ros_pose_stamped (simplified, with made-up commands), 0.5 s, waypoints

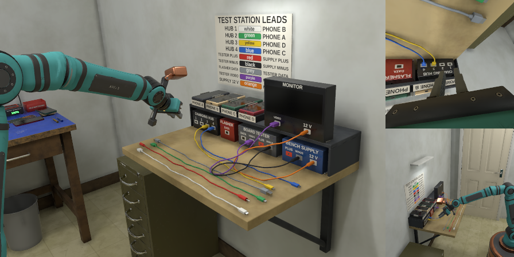R 887 257 112, 70 34 -63, -43 90 0, 21. Camera 67 -878 535, 59 74 -33, 77 -64 -7
pose: {position: {x: 0.8871, y: 0.2573, z: 0.1118}, orientation: {x: -0.202, y: 0.881, z: 0.095, w: 0.417}}
gripper: {position: 0.0209}

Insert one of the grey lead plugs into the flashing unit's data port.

pose: {position: {x: 0.8490, y: 0.2725, z: 0.1144}, orientation: {x: -0.471, y: 0.773, z: 0.222, w: 0.363}}
